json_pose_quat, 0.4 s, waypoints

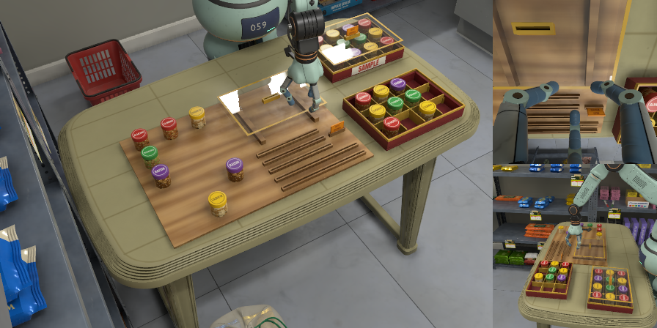R 475 -90 95, -1 1 -100, 50 87 0, 56, tips 0 -37 147, 31 18 147, -31 18 146. Base. Camera 1420 -711 1048, -62 28 -73, 47 88 -6
{"arm": {"position": [0.475, -0.090, 0.095], "rotation": [0.007, -0.259, -0.966, -0.004], "gripper": 0.056, "thumb": [0.000, -0.037, 0.147], "index": [0.031, 0.018, 0.147], "middle": [-0.031, 0.018, 0.146]}, "base": [0.000, 0.000, 0.000]}

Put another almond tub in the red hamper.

{"arm": {"position": [0.413, -0.228, 0.095], "rotation": [0.004, -0.259, -0.966, -0.002], "gripper": 0.057}}
